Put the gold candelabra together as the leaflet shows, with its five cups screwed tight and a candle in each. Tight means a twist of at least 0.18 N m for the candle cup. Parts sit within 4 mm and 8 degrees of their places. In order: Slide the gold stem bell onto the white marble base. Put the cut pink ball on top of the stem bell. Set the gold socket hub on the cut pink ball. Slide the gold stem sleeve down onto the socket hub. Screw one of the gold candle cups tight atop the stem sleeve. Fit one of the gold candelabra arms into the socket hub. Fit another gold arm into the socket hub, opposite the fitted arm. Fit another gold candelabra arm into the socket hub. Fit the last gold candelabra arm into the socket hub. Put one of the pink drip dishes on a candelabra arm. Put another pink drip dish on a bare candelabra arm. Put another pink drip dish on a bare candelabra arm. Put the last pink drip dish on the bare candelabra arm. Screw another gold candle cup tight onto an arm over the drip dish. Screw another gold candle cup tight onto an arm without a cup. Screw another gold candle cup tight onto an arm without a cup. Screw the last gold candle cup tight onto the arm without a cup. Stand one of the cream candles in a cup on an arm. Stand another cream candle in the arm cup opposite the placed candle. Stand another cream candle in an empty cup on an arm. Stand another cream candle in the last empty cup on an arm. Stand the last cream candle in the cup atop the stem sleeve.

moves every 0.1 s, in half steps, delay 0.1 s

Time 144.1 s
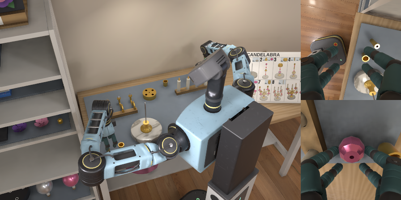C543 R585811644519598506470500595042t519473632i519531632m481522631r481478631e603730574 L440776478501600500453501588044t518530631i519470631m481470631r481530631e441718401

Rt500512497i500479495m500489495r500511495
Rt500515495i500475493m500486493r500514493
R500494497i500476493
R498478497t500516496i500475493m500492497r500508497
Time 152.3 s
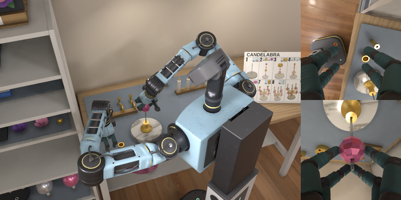C543 R481768533472587541416499446039t519474631i519530632m481507627r481493627e554695554 L439776478501600500453501588044t518530631i519470631m481470631r481530631e441718401

R505530494521500514500
R505538494520500513500
R506546495518500511500e467508473
R505548496513500508500
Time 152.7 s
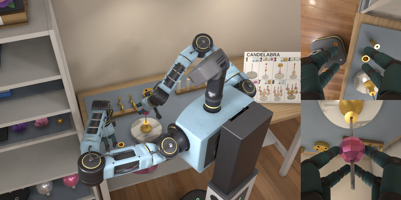C543 R481775532466578552416499446039t519474631i519530632m481507627r481493627e550695550 L439776478501600500453501588044t518530631i519470631m481470631r481530631e441718401

R503542498
R504526499
R504512499
hold
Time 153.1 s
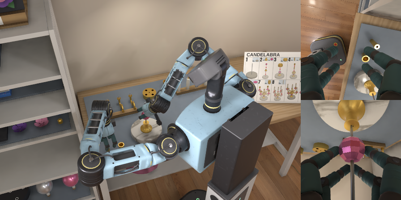C543 R481781532464575555416499446039t519474631i519530632m481507627r481493627e546697548 L439776478501600500453501588044t518530631i519470631m481470631r481530631e441718401

hold
hold
R503510500
R503522500
R503532500
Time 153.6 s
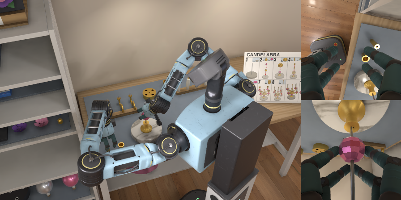C543 R481783532464575555416499446039t519474631i519530632m481507627r481493627e545698548 L439776478501600500453501588044t518530631i519470631m481470631r481530631e441718401

R503534500
R503530500
R504522499
hold
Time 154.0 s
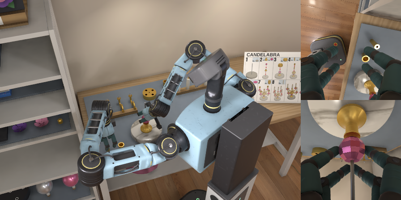C543 R481788532464575555416500446039t519474631i519530632m481507627r481493627e543701547 L439776478501600500453501588044t518530631i519470631m481470631r481530631e441718401

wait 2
Rt500511497i500481495m500498499r500502499
R503500500500502503500t500504499i500493499m500499500r500501500
Rt500499500i500501500m500501500r500499500
R503496498500500500500t500497500i500503500m500503500r500497500
